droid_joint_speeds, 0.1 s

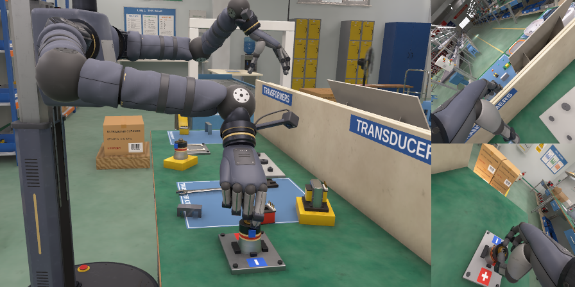R joints 62 70 -71 82 45 -85 98, 520 -596 58, 0 0 -100, 12 -99 0, 8, tips 19 30 107, 18 61 108, 6 45 62, -10 43 56, -22 42 51. L joints 86 25 -62 92 53 -97 55, 616 89 284, 0 0 -100, -100 0 0, 96, tips 15 12 123, 21 -106 124, 4 -106 125, -13 -107 122, -28 -104 102. Torso joints 657. Base. Camera 463 -1218 358, -1 97 -24, 100 2 2

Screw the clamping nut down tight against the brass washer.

[-0.13, 0.32, 0.01, 0.27, 0.06, 0.70, -0.71, 0.90, 0.000, 0.000, 0.000, 0.000, 0.000, 0.000, 0.000, 0.000, 0.000, 0.000, 0.000, 0.000, 0.000, 0.000, 0.000, 0.00, 0.01, 0.00, 0.00, 0.00, 0.00, 0.00, 0.00, 0.000, 0.000, 0.000, 0.000, 0.000, 0.000, 0.000, 0.000, 0.000, 0.000, 0.000, 0.000, 0.000, 0.000, 0.000, 0.000, 0.000, 0.000, 0.00]
